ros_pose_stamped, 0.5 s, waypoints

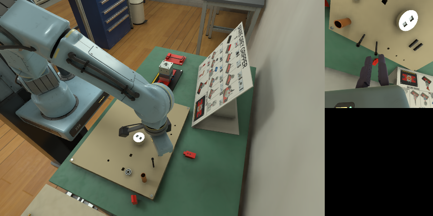R 579 -54 93, 0 0 -100, -71 71 0, 15. Base. Camera 712 -303 602, -26 58 -77, 92 38 -2
pose: {position: {x: 0.5793, y: -0.0541, z: 0.0935}, orientation: {x: 0.383, y: -0.924, z: 0.000, w: 0.002}}
gripper: {position: 0.0154}
base: {forward: 0.0000, left: 0.0000, turn_left: 0.000}

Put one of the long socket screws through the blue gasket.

pose: {position: {x: 0.5821, y: -0.0554, z: 0.0756}, orientation: {x: 0.383, y: -0.924, z: 0.000, w: 0.002}}
base: {forward: 0.0000, left: 0.0004, turn_left: 0.000}
